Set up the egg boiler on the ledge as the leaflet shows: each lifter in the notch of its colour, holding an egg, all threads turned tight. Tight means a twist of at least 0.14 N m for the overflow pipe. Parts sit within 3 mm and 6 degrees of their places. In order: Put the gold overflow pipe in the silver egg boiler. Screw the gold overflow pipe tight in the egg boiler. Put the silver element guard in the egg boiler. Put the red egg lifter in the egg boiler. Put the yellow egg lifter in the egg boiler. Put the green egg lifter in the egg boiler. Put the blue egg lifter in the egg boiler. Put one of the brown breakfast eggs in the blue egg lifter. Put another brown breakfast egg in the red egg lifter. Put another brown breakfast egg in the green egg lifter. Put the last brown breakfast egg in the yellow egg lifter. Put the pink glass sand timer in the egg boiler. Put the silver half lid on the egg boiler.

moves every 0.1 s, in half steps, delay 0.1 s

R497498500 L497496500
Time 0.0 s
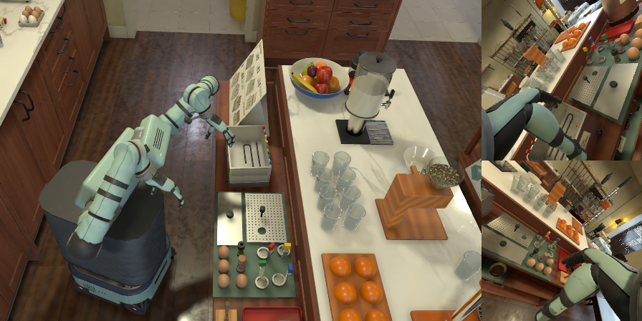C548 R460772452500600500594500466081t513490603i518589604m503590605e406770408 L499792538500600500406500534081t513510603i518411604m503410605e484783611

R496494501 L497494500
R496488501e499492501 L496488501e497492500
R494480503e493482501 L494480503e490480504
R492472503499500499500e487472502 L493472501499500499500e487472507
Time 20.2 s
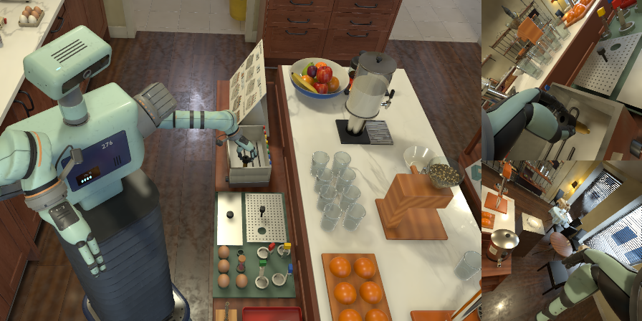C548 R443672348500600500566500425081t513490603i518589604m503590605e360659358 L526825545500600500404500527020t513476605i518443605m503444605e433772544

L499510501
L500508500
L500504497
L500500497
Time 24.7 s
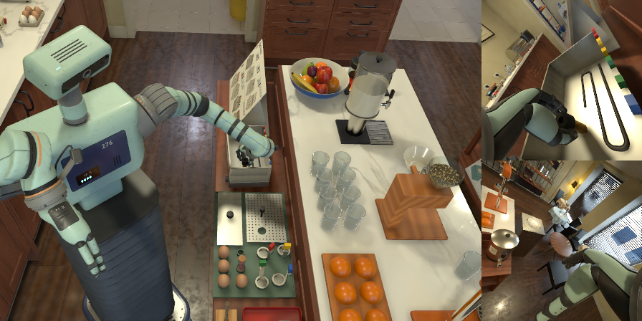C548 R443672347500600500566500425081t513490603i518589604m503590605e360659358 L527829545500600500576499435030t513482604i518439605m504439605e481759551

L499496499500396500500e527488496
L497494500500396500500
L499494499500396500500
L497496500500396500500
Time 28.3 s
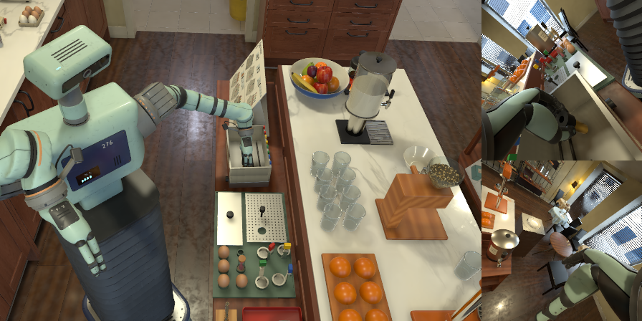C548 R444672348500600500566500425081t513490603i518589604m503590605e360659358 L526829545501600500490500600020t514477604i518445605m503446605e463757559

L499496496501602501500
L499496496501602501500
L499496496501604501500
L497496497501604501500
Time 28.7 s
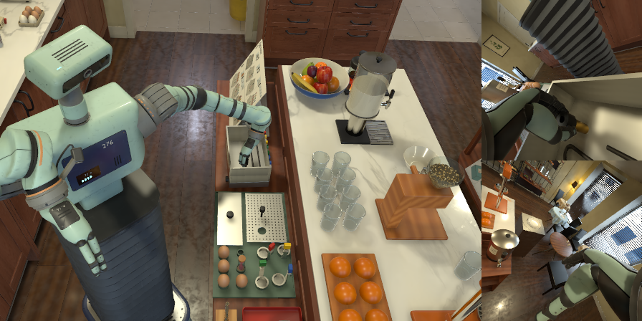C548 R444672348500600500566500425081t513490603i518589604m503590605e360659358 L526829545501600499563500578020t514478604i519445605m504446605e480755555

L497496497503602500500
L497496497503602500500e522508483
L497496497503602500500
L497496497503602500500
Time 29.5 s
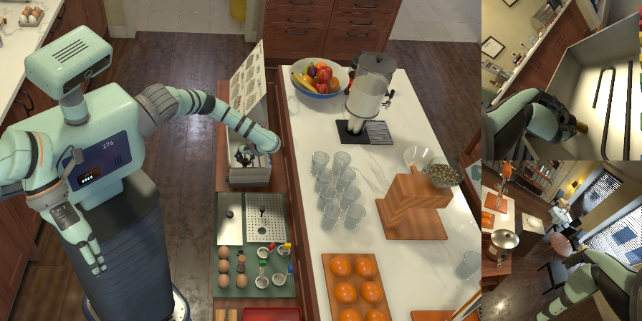C548 R444672347500600500566500425081t513490603i518589604m503590605e360659358 L526829545500600499577500437020t514477604i519445605m504446605e479759553

L496496499501558499500
L496496499501520499500
hold
hold
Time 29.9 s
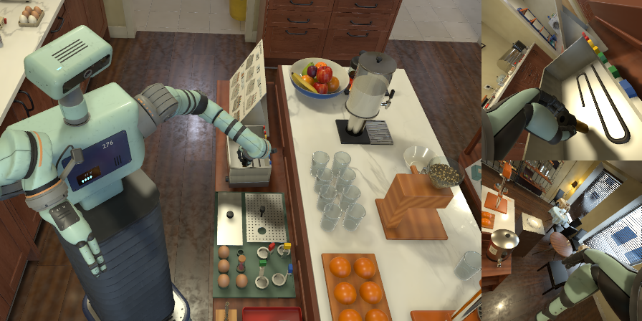C548 R444672348500600500566500425081t513490603i518589604m503590605e360659358 L526829545499600500550500414020t514477604i519445605m504446605e476759554

Lt498485496i499509497m500504498
Lt499495499i500503499m500502499
Lt500501500i500499500m500499500
Lt500501500i500499500m500499500
Lt500501500i500498500m500498500
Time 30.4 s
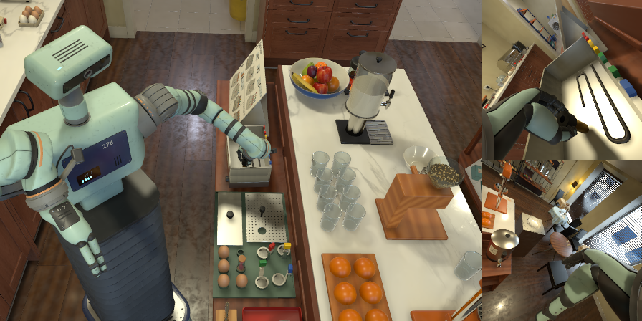C548 R444672348500600500566500425081t513490603i518589604m503590605e360659358 L526829545500600500550500414023t515480605i519443605m504444605e476759554

Lt500502500i500498500m500497500
Lt499504500i500496500m500496500
Li500497500
Lt499502500m500497500
Lt499500500i499500500
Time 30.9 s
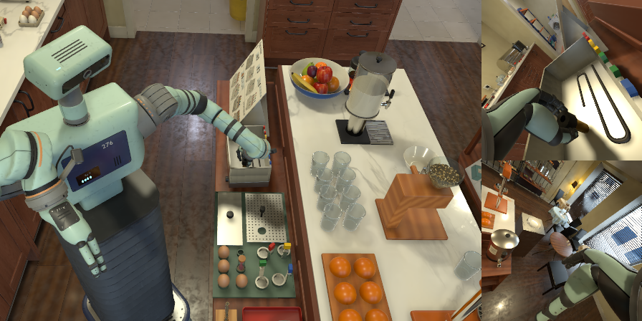C548 R444672347500600500566500425081t513490603i518589604m503590605e360659358 L526829545500600500551500414031t514483605i519439605m504440605e476759554

L500496500500494500500i499500500
L500496500500458500500
L499498499500418500500
L499498499500402500500t499500500e537494486
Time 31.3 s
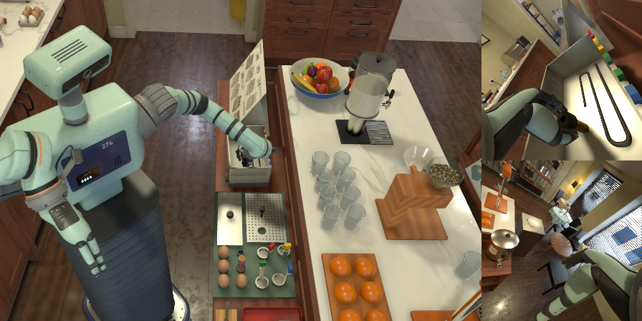C548 R443672348500600500566500425081t513490603i518589604m503590605e360659358 L526829545500600500562500422031t514483605i518439605m504439605e478759553

L501496499500398500500
L501496499500398500500
L499496499500398500500
L497494500499398499500
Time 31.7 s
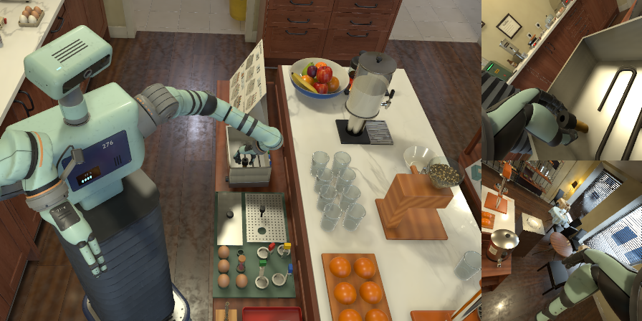C548 R444672347500600500566500425081t513490603i518589604m503590605e360659358 L526830545500600500600500497031t513483605i518439605m504439605e485756551

L497494500499400499500e482502510
L497496500500400500500
L497498500500400500500
L499498501500400500500
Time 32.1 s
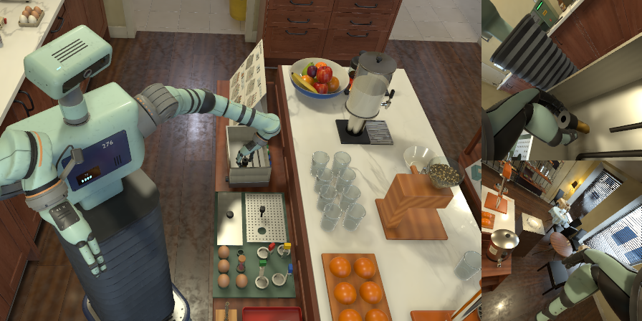C548 R444672348500600500566500425081t513490603i518589604m503590605e360659358 L526829545500600500573500569031t513483605i518439605m504439605e479756554

L499498501500400500500
L497496500500398497500
L497496500500398497500
L496496501501400499500
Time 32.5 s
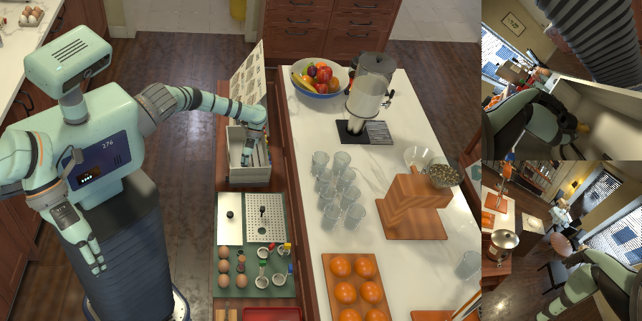C548 R444672348500600500566500425081t513490603i518589604m503590605e360659358 L527829545499600500503500600031t513483605i518439605m504439605e463758559

L496498501501400499500e405518497
L497498500500398497500
L499498499501398496500
L499496499503400497500e423518475
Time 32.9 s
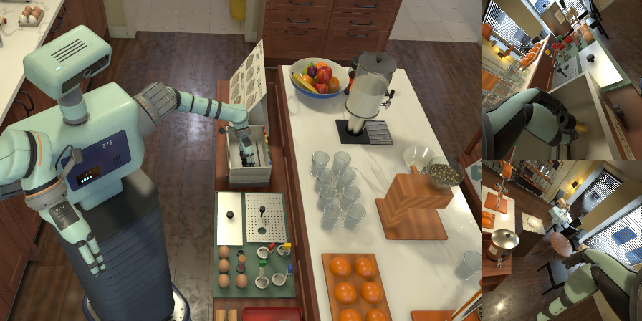C548 R443672348500600500566500425081t513490603i518589604m503590605e360659358 L526829546498600500431499573031t513483605i518439605m504439605e443761557

L499496499500408497500
L500494497501442496500
L500496497503480497500
hold
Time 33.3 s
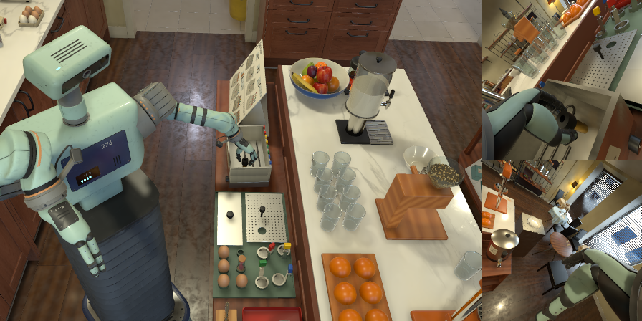C548 R443672347500600500566500425081t513490603i518589604m503590605e360659358 L526829545500600499404500526031t513483605i518439605m504439605e435765552

Lt500497500i500503500m500503500
Lt500494500i500505500m500505500
Li500505500m500505500
L499496499t500495500i500505500m500505500
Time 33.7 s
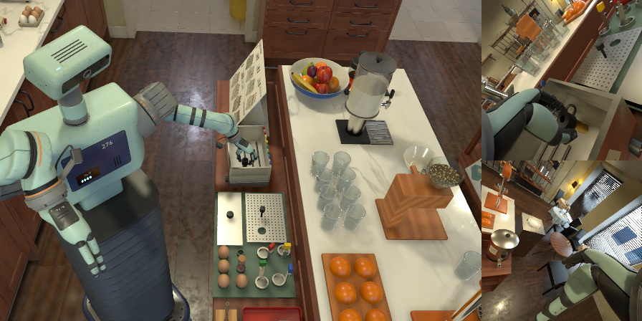C548 R444672348500600500566500425081t513490603i518589604m503590605e360659358 L526829546500600500404500526025t513480605i518442605m504442605e435765552

Lt500501500i500501500m500505500
Lm500505500
Lt501491498i499507498m500502499
Lt501483496i499511497m500503498
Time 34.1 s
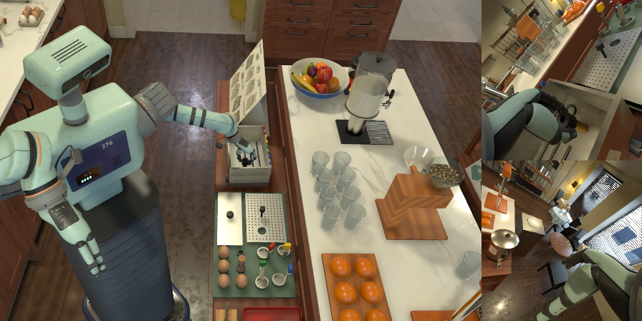C548 R444672348500600500566500425081t513490603i518589604m503590605e360659358 L527829545500600500404500526023t513480605i518443606m504446606e435765552

L499498499500508500500t501482495m500503498
L499498499500544500500i500510497m500504498e527474529
L499498499500582500500m500505498e553464541
L501498499500598500500i500512497
